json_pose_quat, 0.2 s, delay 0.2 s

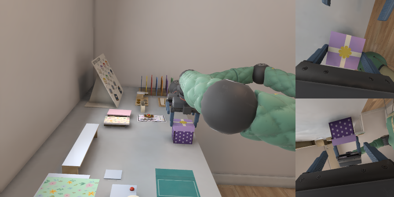R 744 -306 100, -21 93 -31, -98 -22 0, 104. L 722 -207 78, 6 -26 -96, -98 -22 0, 91. Base. Camera 661 925 490, 19 -95 -27, -98 -21 6
{"right": {"position": [0.744, -0.306, 0.100], "rotation": [0.368, -0.630, 0.506, 0.460], "gripper": 0.104}, "left": {"position": [0.722, -0.207, 0.078], "rotation": [0.083, 0.774, -0.619, 0.104], "gripper": 0.091}, "base": [0.000, 0.000, 0.000]}

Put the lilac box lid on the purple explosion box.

{"right": {"position": [0.744, -0.306, 0.099]}, "left": {"position": [0.722, -0.206, 0.082], "gripper": 0.108}}
